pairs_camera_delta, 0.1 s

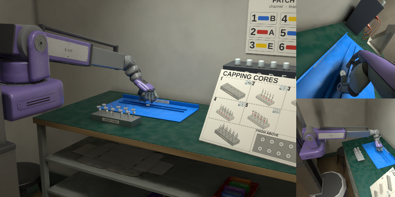R -1 25 1921, 0 97 26, 88 13 -46, 11, tips 18 27 104, 18 69 106, 6 36 87, -9 32 78, -18 32 70. Base. Camera 1341, 0 -97 -26

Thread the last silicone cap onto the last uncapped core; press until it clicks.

position x=-1 y=+6 z=+1 rotation rx=+0.2 ry=+0.0 rz=-0.1 grip=-1 thumb thumb_x=+0 thumb_y=+0 thumb_z=+0 index index_x=+0 index_y=+0 index_z=+0 middle middle_x=+0 middle_y=+0 middle_z=-1 ring ring_x=+0 ring_y=+0 ring_z=-1 little little_x=+0 little_y=+0 little_z=+0 | base forward=+0 left=+0 turn_left=+0.0
